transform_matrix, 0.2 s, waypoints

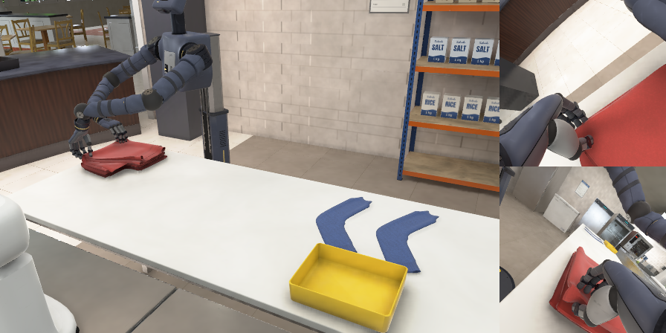R 422 -9 60, -16 33 -93, -39 85 37, 24, tips 15 27 124, 21 67 126, 3 66 125, -13 65 121, -28 66 109. L 616 78 62, -12 26 -96, -41 87 28, 21, tips 15 -28 124, 21 -64 125, 3 -65 125, -13 -67 123, -28 -68 109. Base. Camera 1034 2014 783, -52 -75 -41, -82 58 -4
right matrix: -0.909 -0.386 -0.158 0.422 -0.417 0.845 0.334 -0.009 0.004 0.369 -0.929 0.060; gripper: 0.024; thumb: 0.015 0.027 0.124; index: 0.021 0.067 0.126; middle: 0.003 0.066 0.125; ring: -0.013 0.065 0.121; little: -0.028 0.066 0.109
left matrix: -0.905 -0.409 -0.118 0.616 -0.426 0.868 0.255 0.078 -0.002 0.281 -0.960 0.062; gripper: 0.021; thumb: 0.015 -0.028 0.124; index: 0.021 -0.064 0.125; middle: 0.003 -0.065 0.125; ring: -0.013 -0.067 0.123; little: -0.028 -0.068 0.109
base: 0.000 0.000 0.000

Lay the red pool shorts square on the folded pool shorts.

right matrix: -0.909 -0.397 -0.125 0.423 -0.417 0.868 0.272 -0.011 0.001 0.299 -0.954 0.063; gripper: 0.032; thumb: 0.015 0.024 0.124; index: 0.021 0.070 0.125; middle: 0.004 0.069 0.125; ring: -0.012 0.069 0.121; little: -0.028 0.071 0.109
left matrix: -0.905 -0.415 -0.098 0.616 -0.426 0.879 0.214 0.077 -0.002 0.236 -0.972 0.063; gripper: 0.032; thumb: 0.014 -0.024 0.124; index: 0.021 -0.070 0.125; middle: 0.004 -0.069 0.125; ring: -0.013 -0.069 0.121; little: -0.028 -0.070 0.109
